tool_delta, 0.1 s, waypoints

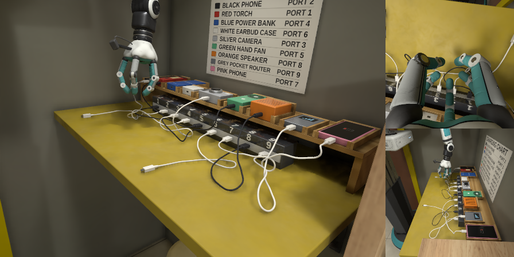R -163 179 829, -6 96 -26, 9 26 96, 42, tips 0 -29 146, 28 -9 146, 17 23 147, -17 24 147, -28 -9 146. Base. Camera 300, 2 34 94, 100 -5 0

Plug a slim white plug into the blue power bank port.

R561488490506529491499i500500500m500500500r500500500l500500500 B500500500
